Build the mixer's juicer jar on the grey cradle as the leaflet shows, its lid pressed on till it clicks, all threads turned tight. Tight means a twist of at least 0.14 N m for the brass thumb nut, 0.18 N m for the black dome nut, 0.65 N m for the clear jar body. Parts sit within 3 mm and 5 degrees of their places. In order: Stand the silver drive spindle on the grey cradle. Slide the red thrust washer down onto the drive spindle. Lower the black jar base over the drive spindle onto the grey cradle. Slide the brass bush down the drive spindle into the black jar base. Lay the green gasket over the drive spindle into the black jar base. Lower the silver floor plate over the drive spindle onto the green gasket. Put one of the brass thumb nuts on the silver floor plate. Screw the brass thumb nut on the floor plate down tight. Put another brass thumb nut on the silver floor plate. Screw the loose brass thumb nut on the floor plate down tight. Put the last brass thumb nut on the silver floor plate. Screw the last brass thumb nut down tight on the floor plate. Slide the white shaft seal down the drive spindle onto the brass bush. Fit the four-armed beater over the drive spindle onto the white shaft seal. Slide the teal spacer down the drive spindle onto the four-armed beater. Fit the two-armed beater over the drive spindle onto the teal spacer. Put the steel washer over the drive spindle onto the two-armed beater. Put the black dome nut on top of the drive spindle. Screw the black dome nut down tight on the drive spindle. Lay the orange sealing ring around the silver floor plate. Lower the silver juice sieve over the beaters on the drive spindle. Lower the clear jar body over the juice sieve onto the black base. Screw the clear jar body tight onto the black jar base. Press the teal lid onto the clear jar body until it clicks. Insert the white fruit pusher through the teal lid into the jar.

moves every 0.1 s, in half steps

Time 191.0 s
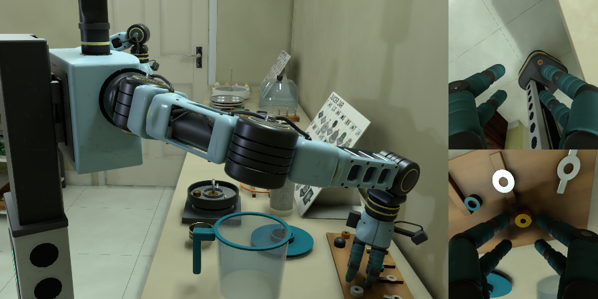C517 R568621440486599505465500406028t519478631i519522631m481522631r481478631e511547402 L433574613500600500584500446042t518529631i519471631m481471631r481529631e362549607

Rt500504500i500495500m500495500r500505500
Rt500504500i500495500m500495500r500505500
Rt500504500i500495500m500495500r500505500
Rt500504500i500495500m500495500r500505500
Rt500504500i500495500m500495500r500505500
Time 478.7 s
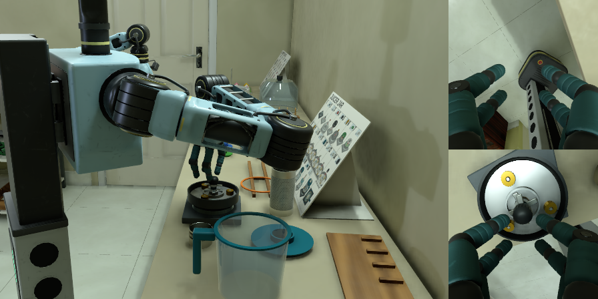C517 R490598521495600502458500409030t519477631i519523631m481523631r481477631e528557453 L432574613500600500584500446042t518529631i519471631m481471631r481529631e362549606

R499472496
hold
hold
R498498498
hold
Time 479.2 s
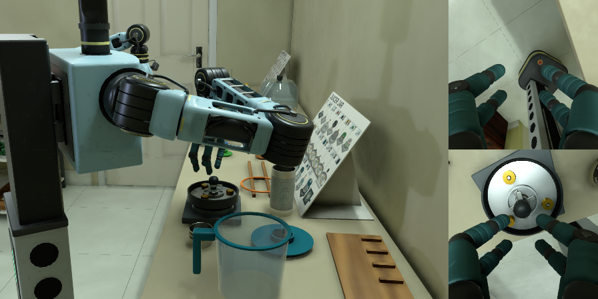C517 R490595520495600502458500409030t519477631i519523631m481523631r481477631e528556454 L432574613500600500584500446042t518529631i519471631m481471631r481529631e362549606

hold
Rt500498501i500503501m500502501r500497501
Rt500488503i500513503m500512503r500487503
Rt500474503i500528503m500528503r500472503
Rt500464501i500534501m500534501r500463500
Rt500472498i500532497m500532497r500468497
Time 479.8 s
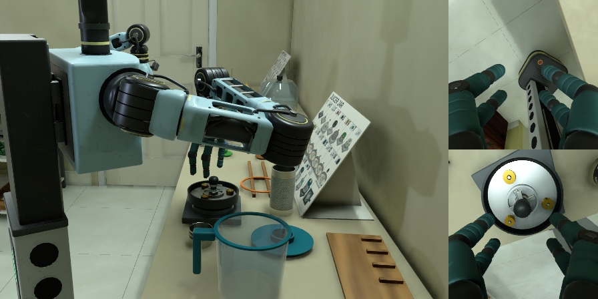C517 R490595520495600502458500409077t519452634i519545635m481545635r481454635e528556454 L432574613500600500584500446042t518529631i519471631m481471631r481529631e362549606

Rt500482496
Rm500511497
Rt500496499
Ri500502500
R505500503500506500500t500513500i500488500m500488500r500512500
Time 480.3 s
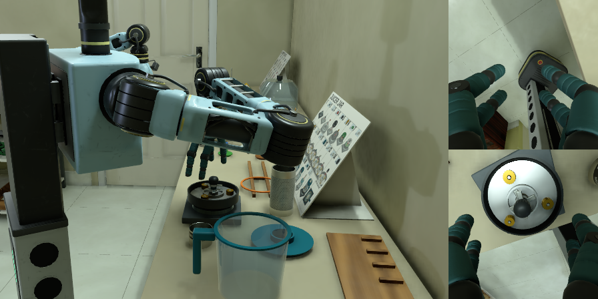C517 R490595521495600502458500409112t519434631i519565631m481565631r481435631e528556454 L432574613500600500584500446042t518529631i519471631m481471631r481529631e362549606

R517502516500514498500t500513500r500512500
R534504532500528498500t500511500i500489500m500489500r500511500
R551508550500542498500t500511499i500490499m500490499r500510499
R566510565498556498500t500512500i500489500m500489500r500511500
R579512580498566498500t500511500i500489500m500489500r500511500
